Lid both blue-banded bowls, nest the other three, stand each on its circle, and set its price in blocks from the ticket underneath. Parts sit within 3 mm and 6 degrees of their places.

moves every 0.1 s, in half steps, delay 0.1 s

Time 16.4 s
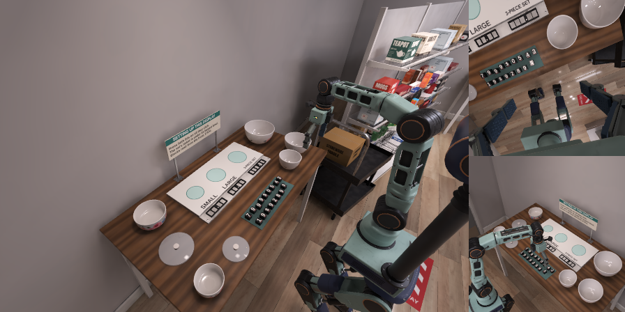C538 R598654474500600501571499571138e643587398

hold
B503501501
B512505504
B524510508
B535514512
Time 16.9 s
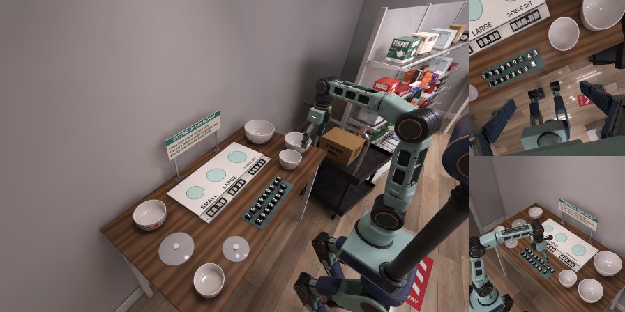C538 R595654475500600501570500571138e641587399

B544517515
B550520517
B555523518
B558524520
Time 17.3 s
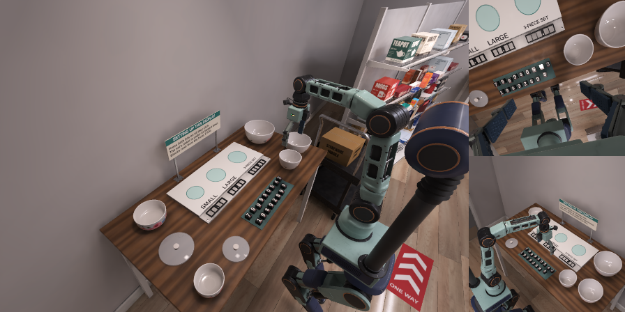C538 R570654480500600501567500575138e622587406

B558524520
B555523519
B551521517
B543517515
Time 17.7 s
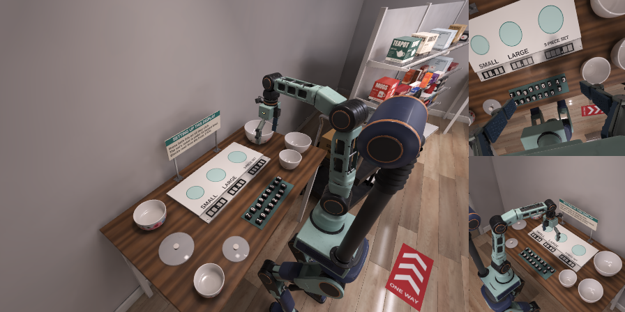C538 R538654485500600501562499579138e594587414

B535514512
B524510508
B512505504
hold
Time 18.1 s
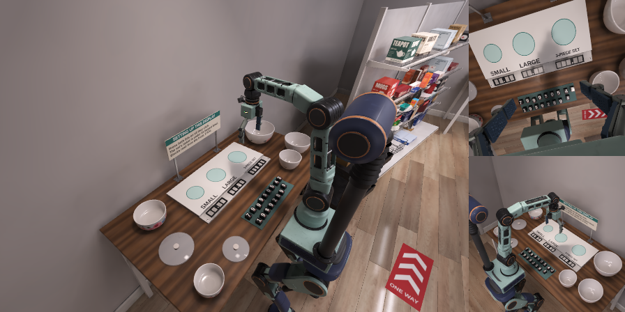C538 R521654486500600501559499580138e577587418

hold
hold
hold
hold
hold
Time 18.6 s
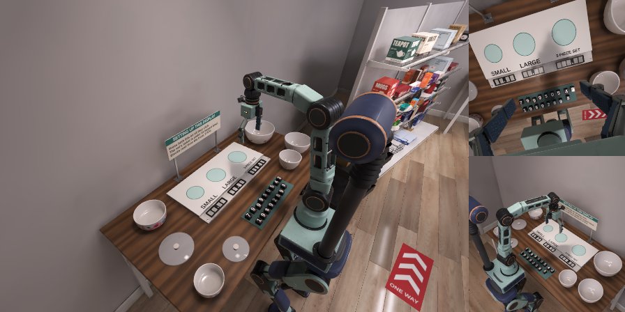C538 R522654486500600501559499580138e577587418

B500502500
B500509500
B501517501
B502522501
B502522501
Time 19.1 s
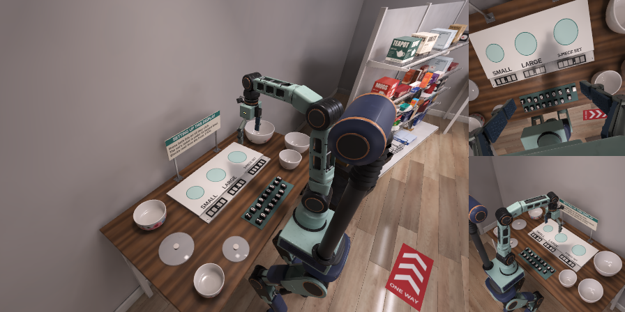C538 R519654483500600501559500581138e574587415

B501516500
hold
hold
hold
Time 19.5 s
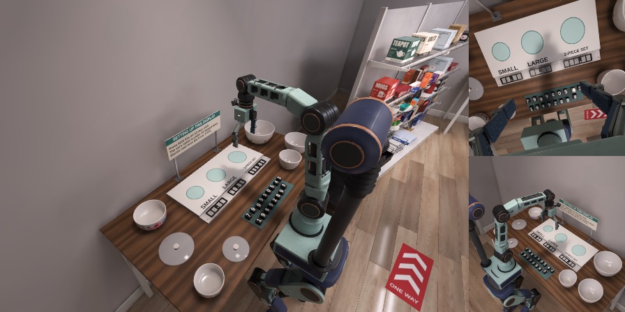C538 R514654478500600501559499581138e570587410

hold
hold
hold
R497516476500494500494
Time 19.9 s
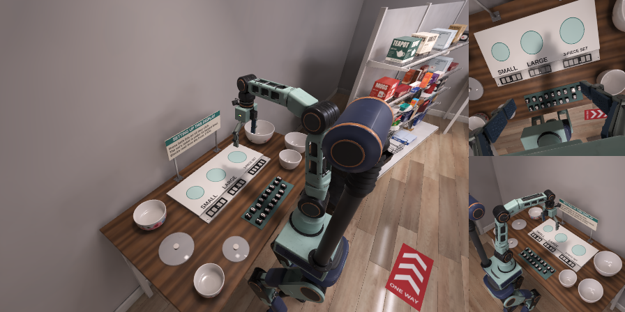C538 R515654478500600501559499581138e570587410

R493532448500488500485
R490544428500482500500
R488552418500478500488
R488554413500478500500
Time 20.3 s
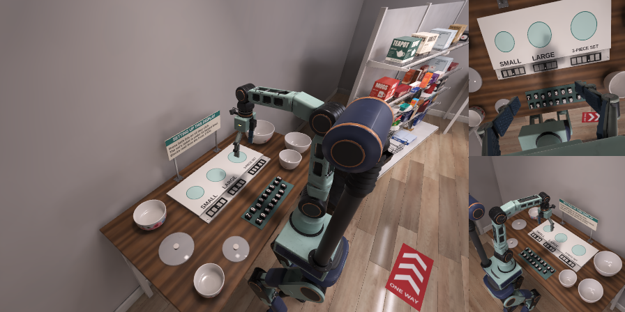C538 R513662466500600501550499586121e575586406

R488554410500478500487
R488556410500478500500
R489554412497478499487
R489556412497478499500
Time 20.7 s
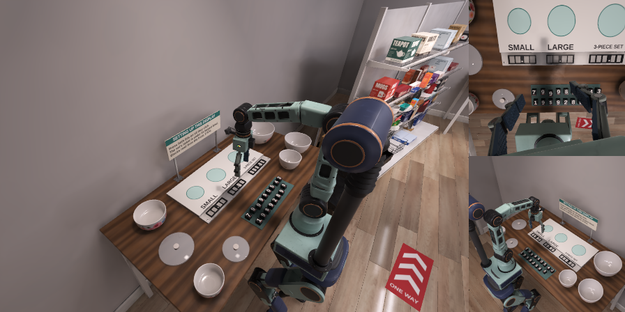C538 R511674447500600502535498594103e583586401

R488556413498478501488
R488556410498476501500
R488556410498476501487
R487556411498478501500
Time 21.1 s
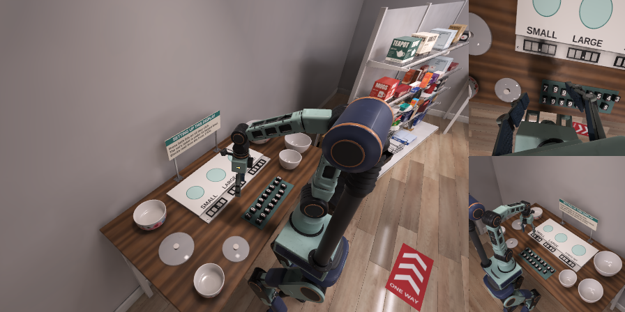C538 R508687427500600501518499598086e585586400

R489550419497480499500
R494532449499488498500e489500509
R498510485498496501500e499500513
Re503500508
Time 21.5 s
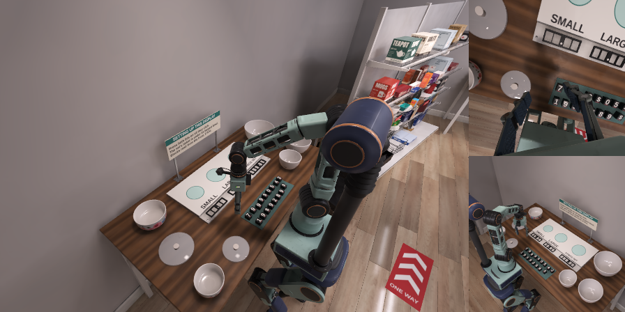C538 R506696413500600501506499600078e583586400

hold
R500498500500500500500
R497510483500496500491e495500508
R493534448500488500500
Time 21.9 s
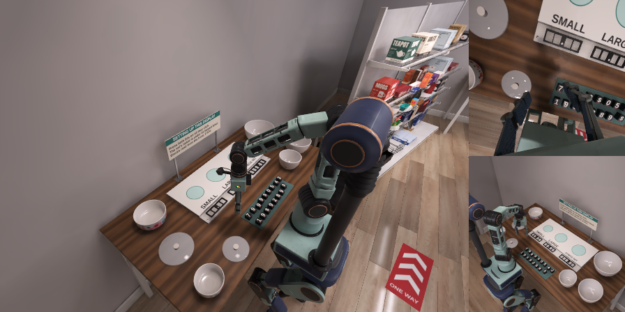C538 R506696413500600500505500600077e583586401

R491542437500484500500
R495522465
R499504491500498500500
R500498500e502500511
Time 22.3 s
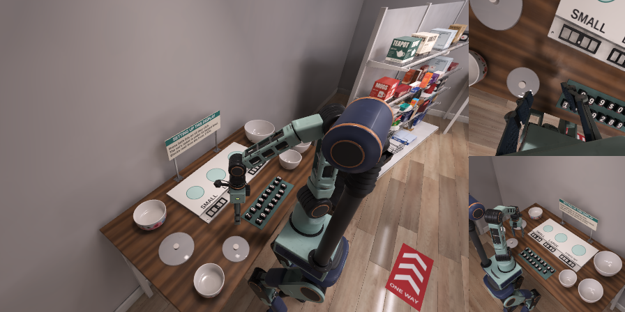C538 R505702404500600500497500600069e579586401

Re501500513
hold
hold
Re503500512
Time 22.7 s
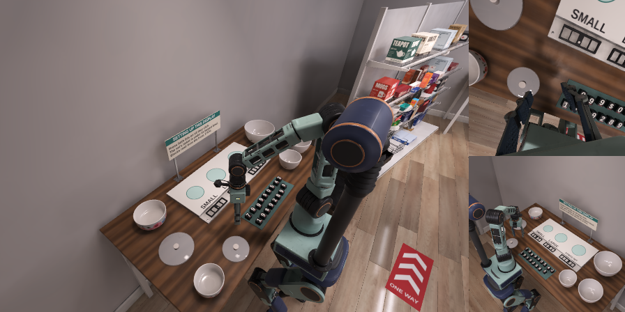C538 R505702403500600500497500600069e579586403

hold
R500500500e501500516
Re502500518
hold
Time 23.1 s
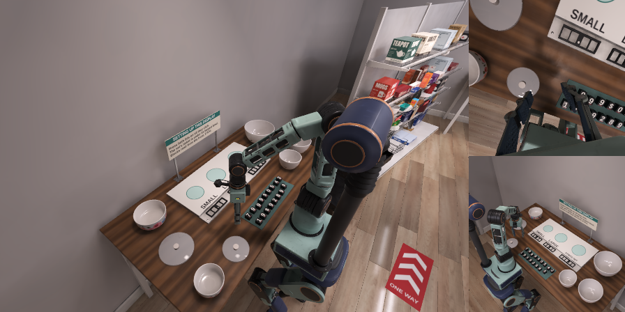C538 R505702403500600500497500600069e579586405

R500498500501500502500e503502519
Re502502529
Re500504531
Re500506533
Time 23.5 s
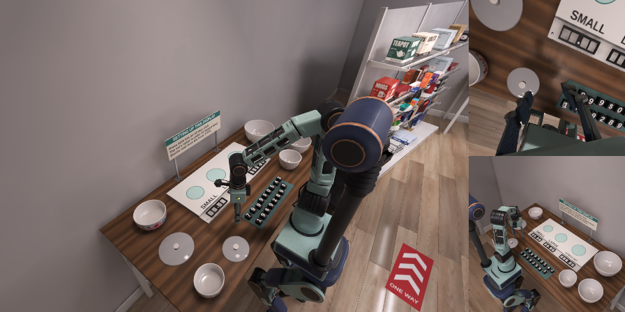C538 R505702404500600500497500600069e580586410

Re498508542
Re497508547
Re495512553
Re496516557
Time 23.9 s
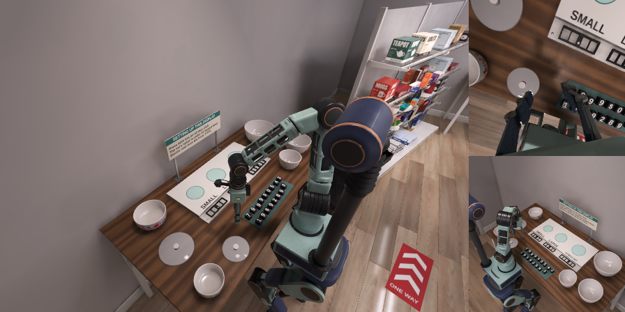C538 R505702403500600500497500600069e579588419

R498510485500496500491e483512537
R492530450500486500500e459500488
R489546426500480500483e448490443
R489544426500482500500e444498460
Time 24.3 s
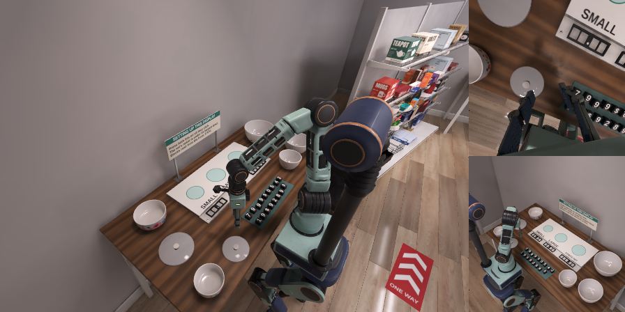C538 R504707397500600500491500600057e575589424

R492540434500484500500e436512507
R491540444498486501497e432520527
R493544455498488501500e436520519
R496536472498492501500e457516506
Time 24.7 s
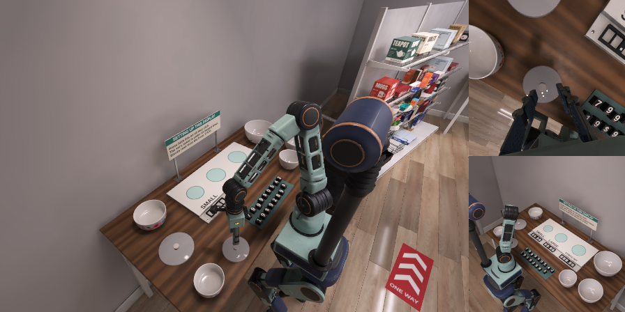C538 R502716383501600500479500598048e560591422

R499518487e481508500
Re498500501
hold
hold
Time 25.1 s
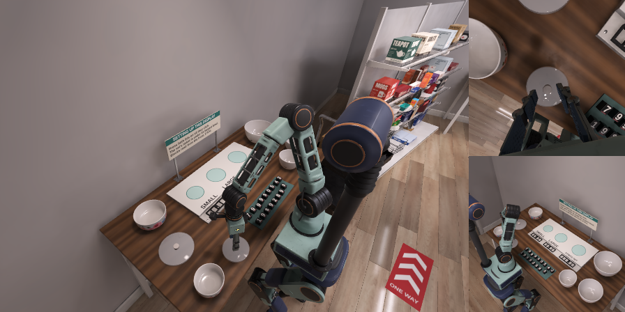C538 R502720381500600500477500597048e554593423

R506520501e484512520
R514540503e462530545
R512548504e447548569
R506542501500500500466e442560577
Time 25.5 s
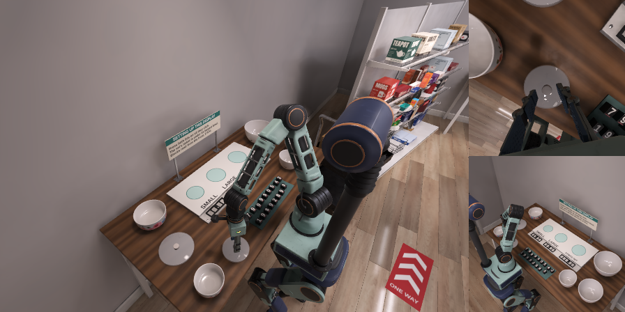C538 R504725381500600500477500597048e550596427

R500526500e463544550
R499510498e485520521
Re497506507
hold
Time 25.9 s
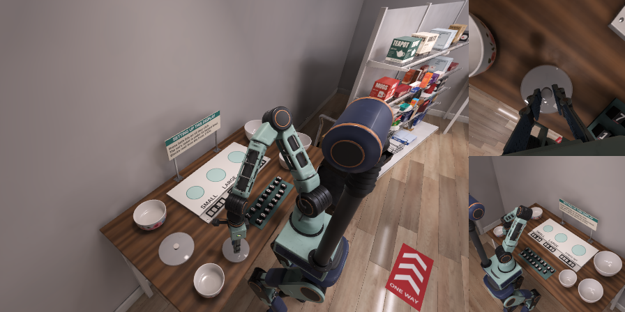C538 R504730381500600500477500597025e542605438

hold
hold
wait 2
R500496500
R500486500e500484500
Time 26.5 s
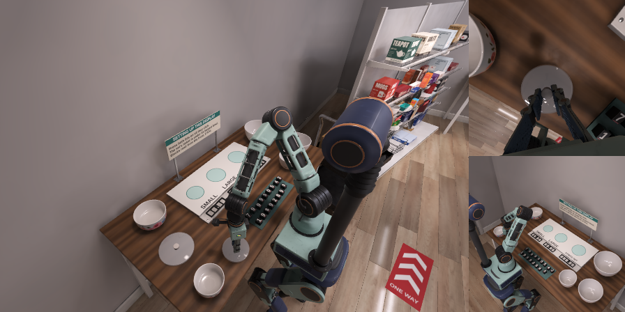C538 R504730381500600500477500597023e542606439

R500472500e498468501
R500460500e501458502
R501450502e508456502
R500452500e506458501
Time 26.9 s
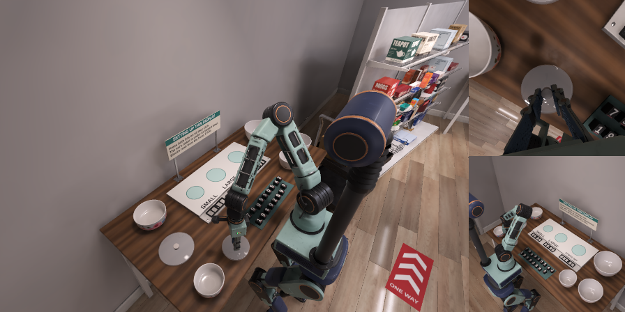C538 R504724381500600500477501597023e542600439

R500460500e500462500
R500464500e498462501
R500460500e501460502
R500460500e500460500
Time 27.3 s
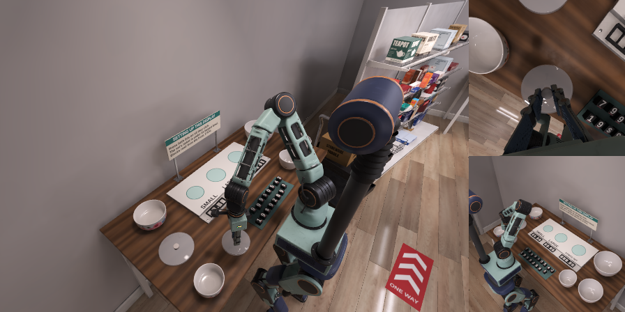C538 R504715381500600500477500597023e543591439

R500462500e500460500
R500464500e498462501
R500462500e498460501
R500470500e492462498
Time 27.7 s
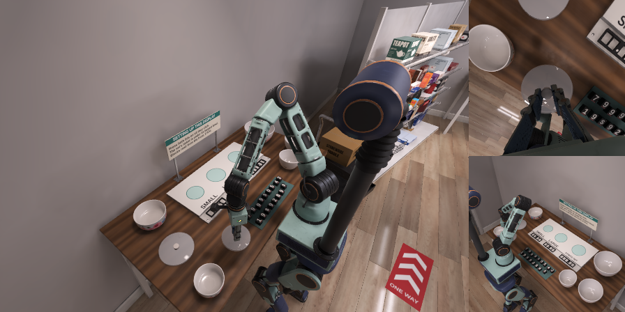C538 R504706381500600500477500597023e543582439

R500482500e492474498
Re497490499
R500500500
hold
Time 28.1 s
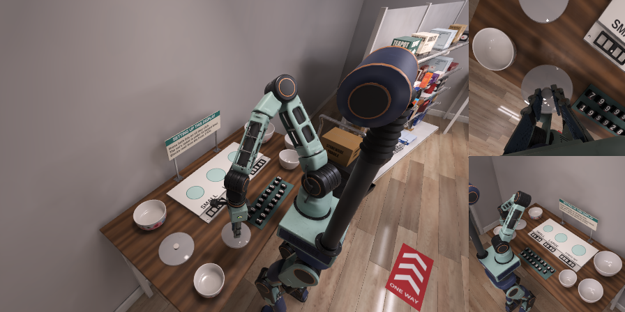C538 R504702381500600500477500597023e542577439

hold
hold
R498496501
R491488501501500502500
R479470501502502506500
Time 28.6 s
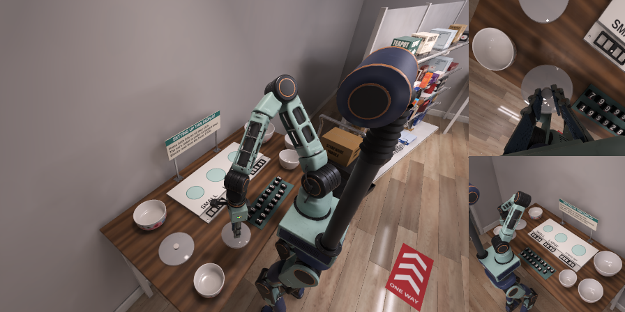C538 R504701381500600500477500597023e542577439

R466448502503504508500
R457432506504502510500e539472483
R453420508505502511500e549464469
R455416507506500513500e555460460
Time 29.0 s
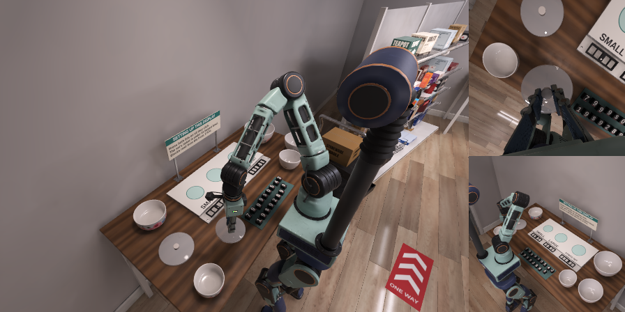C538 R497691382495600501479497598023e548572437

R463420505506498513500e556460450
R466428502506498513500e559460439
R471436499506498513500e560464429
R478446495506496513500e560468422
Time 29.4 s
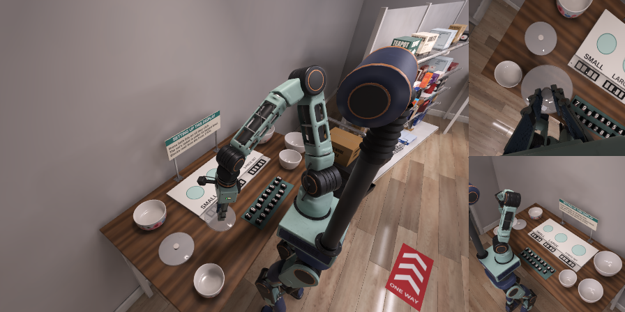C538 R488673383485599505479492597023e561564426

R482456495505496511500e552474422
R486470492504496510500e539484435
R489480493503496508500e528490454
R491484494503496508500e520494471
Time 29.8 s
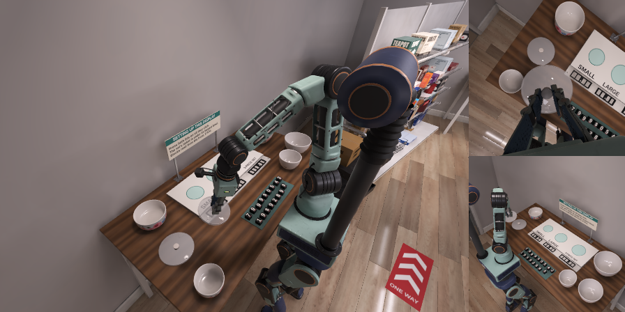C538 R484663382476597508477486596023e572558411

R492486491503496508500e514498481
R492488491503496508500e510500486
R492492491502498506500e509498487
R492496491502498506500e507498489
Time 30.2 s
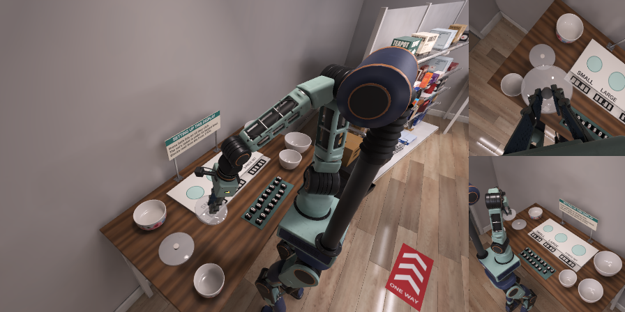C538 R482660380470595509475483595023e576557406

R493498488503496508500e505500490
R494500490502496506500
R495502492500498504500
R496502493502498503500
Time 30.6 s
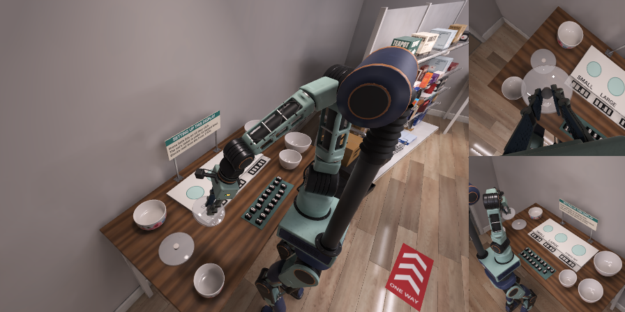C538 R480659378465593510474480594023e577557403

hold
hold
hold
hold
R499502506
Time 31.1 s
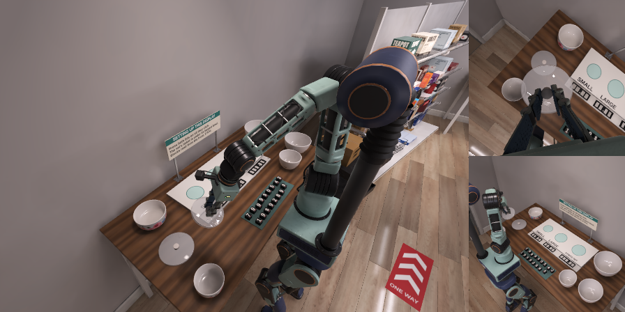C538 R480660377464593511473479594023e577557403

R497502514
R497500525499504498500
R495500536501506497500e503500493
R494502546501506497500
